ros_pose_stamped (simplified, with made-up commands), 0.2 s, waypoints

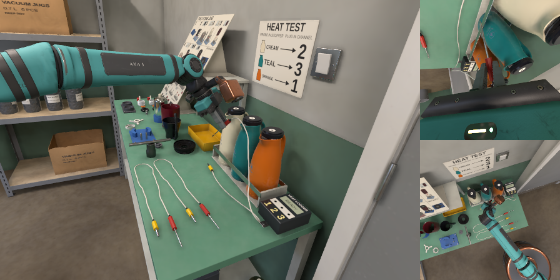R 915 -171 254, 38 -45 -80, 92 27 29, 14. Camera 284 -610 552, 71 56 -43, 64 -77 5
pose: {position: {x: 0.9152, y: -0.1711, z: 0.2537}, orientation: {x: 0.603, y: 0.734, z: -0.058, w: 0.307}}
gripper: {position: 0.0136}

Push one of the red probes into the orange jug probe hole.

pose: {position: {x: 0.9155, y: -0.1804, z: 0.2704}, orientation: {x: 0.573, y: 0.744, z: -0.073, w: 0.335}}
gripper: {position: 0.0000}
